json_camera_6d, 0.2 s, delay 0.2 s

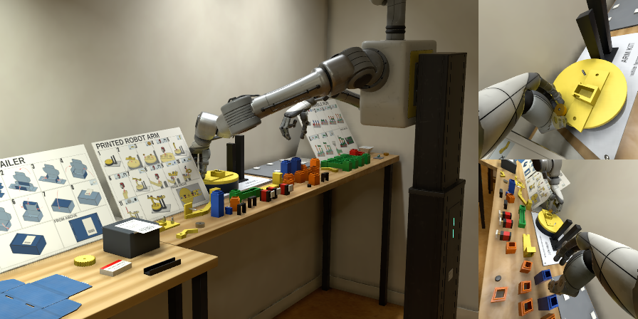R 230 -96 2581, 1 98 20, -97 5 -22, 43, tips 14 21 134, 26 80 135, 7 80 135, -11 43 71. L -143 54 2381, -1 98 18, 40 17 -90, 24, tips 15 -31 134, 26 -71 136, 7 -71 136, -11 -44 68. Base. Camera 604, 0 -98 -20
{"right": {"position": [0.230, -0.096, 2.581], "rotation": [0.223, 0.189, -0.956, -0.975, 0.051, -0.217], "gripper": 0.043, "thumb": [0.014, 0.021, 0.134], "index": [0.026, 0.080, 0.135], "middle": [0.007, 0.080, 0.135], "ring": [-0.011, 0.043, 0.071]}, "left": {"position": [-0.143, 0.054, 2.381], "rotation": [0.919, -0.067, 0.390, 0.395, 0.169, -0.903], "gripper": 0.024, "thumb": [0.015, -0.031, 0.134], "index": [0.026, -0.071, 0.136], "middle": [0.007, -0.071, 0.136], "ring": [-0.011, -0.044, 0.068]}, "base": [0.000, 0.000, 0.000]}

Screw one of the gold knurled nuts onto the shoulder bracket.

{"right": {"position": [0.230, -0.097, 2.581], "rotation": [0.223, 0.189, -0.956, -0.975, 0.051, -0.217], "gripper": 0.043, "thumb": [0.014, 0.021, 0.134], "index": [0.026, 0.080, 0.135], "middle": [0.007, 0.081, 0.135], "ring": [-0.011, 0.043, 0.071]}, "left": {"position": [-0.143, 0.053, 2.381], "rotation": [0.823, -0.113, 0.557, 0.568, 0.152, -0.809], "gripper": 0.004, "thumb": [0.017, -0.046, 0.129], "index": [0.025, -0.062, 0.133], "middle": [0.007, -0.063, 0.132], "ring": [-0.011, -0.044, 0.067]}, "base": [0.000, 0.000, 0.000]}
